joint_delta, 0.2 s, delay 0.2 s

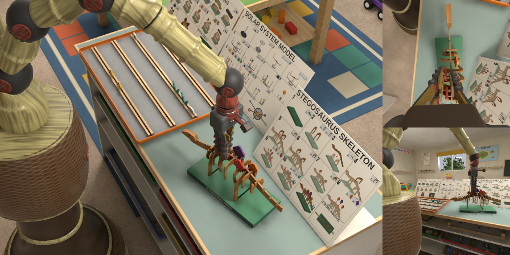R joints 14 27 24 82 -1 46 -142, 647 -154 189, -1 -1 -100, 79 62 -1, 13. Torso joints 249. Camera 462 -1217 1466, 5 67 -74, 100 -9 -1

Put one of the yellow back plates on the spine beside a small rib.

R499478489504500529501500
